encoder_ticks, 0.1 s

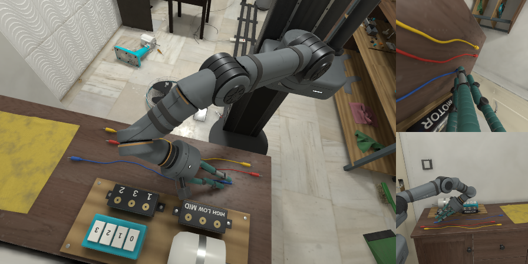R joints 11 39 77 48 -15 125 15, 521 -175 33, -6 79 -61, -89 24 39, 23. Torso joints 706. Camera 709 -266 594, -52 -3 -85, -20 98 9
2172,2489,2922,2592,1872,3473,2220,23,706

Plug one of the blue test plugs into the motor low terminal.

2148,2511,2925,2612,1886,3444,2228,23,706
